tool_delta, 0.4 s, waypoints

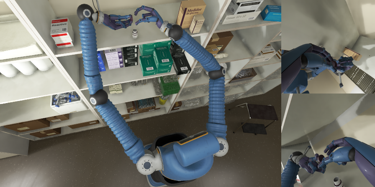R -9 570 773, -99 5 -12, -13 -45 88, 41, tips 15 14 145, 24 71 142, 6 71 141, -9 32 69. L -55 569 772, 99 -14 3, -13 -95 -28, 24, tips 14 -23 144, 23 -63 142, 7 -62 142, -9 -35 58. Camera 2400, 1 89 45, 100 -2 0

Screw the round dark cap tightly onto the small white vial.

R501502524499500500504t500497499i500501500m500501501r500500502 L500500500500500500485t503482500i499510497m500508497r500501500
